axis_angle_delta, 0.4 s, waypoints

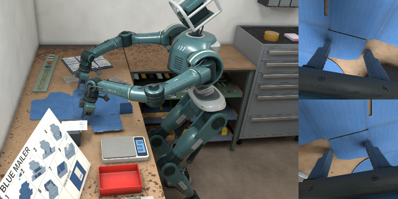R 632 -160 16, 26 6 -96, -2 100 5, 66. L 629 157 17, 26 -6 -96, -1 100 -6, 66. Base. Camera 691 1509 913, -24 -83 -50, -97 24 6

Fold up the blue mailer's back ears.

right position: 0.0 0.9 0.0; rotation: -0.97 -0.07 -0.25 0.3; gripper: 6.6
left position: 0.0 -1.0 -0.1; rotation: 0.86 -0.05 -0.51 0.3; gripper: 6.6
base: 0.0 0.0 0.0
